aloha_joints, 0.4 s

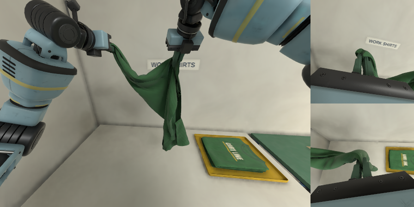R joints 137 10 -91 56 -82 85 -146, 573 -58 652, 60 14 -79, 24 -97 1, 6. L joints 97 28 -33 96 35 -85 30, 586 220 709, 98 -13 -16, -13 -99 0, 6. Torso joints 516. Base. Head 3 24. Camera 105 4 676, 91 5 -41, 5 -100 0
[1.701, 0.496, -0.571, 1.682, 0.608, -1.476, 0.527, 0.06, 2.396, 0.181, -1.594, 0.972, -1.433, 1.484, -2.551, 0.05, 0.516, 0.000, 0.000, 0.000, 0.052, 0.420]

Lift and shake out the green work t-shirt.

[1.820, 0.398, -0.658, 1.574, 0.442, -1.553, 0.604, 0.07, 2.387, 0.269, -1.674, 1.371, -1.614, 1.265, -2.195, 0.07, 0.516, 0.000, 0.000, 0.000, 0.052, 0.420]
